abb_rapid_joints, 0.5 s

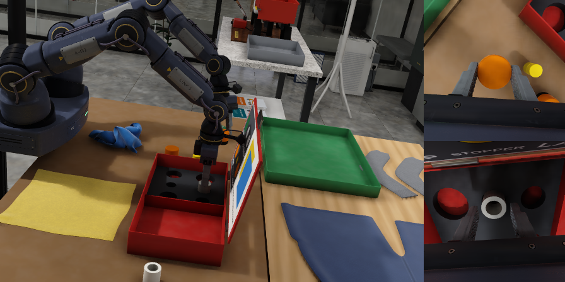R joints -8 64 -16 64 -7 53 5, 614 -184 883, 0 0 -100, 1 -100 0, 45. L joints -2 60 13 67 -24 44 -30, 644 58 939, 21 -27 -94, -79 -62 0, 47. Torso joints 588. Base. Camera 629 -1510 1573, -1 92 -39, 99 7 13
T_ROB_R: MoveAbsJ [-8.5,63.9,-15.6,64.0,-7.3,53.5,5.1], vmax, fine, tool0;
T_ROB_R: g_MoveTo 45.3;
T_ROB_L: MoveAbsJ [-2.0,60.3,12.9,67.4,-24.4,43.7,-30.4], vmax, fine, tool0;
T_ROB_L: g_MoveTo 46.6;
Set_torso [587.6];
Set_base [0.0,0.0,0.0];

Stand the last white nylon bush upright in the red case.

T_ROB_R: MoveAbsJ [-5.5,52.9,-19.0,73.1,-7.9,49.8,5.7], vmax, fine, tool0;
T_ROB_L: MoveAbsJ [-15.7,61.3,9.8,73.4,-25.6,38.8,-17.9], vmax, fine, tool0;
T_ROB_L: g_MoveTo 37.0;
Set_base [0.1,0.2,0.0];
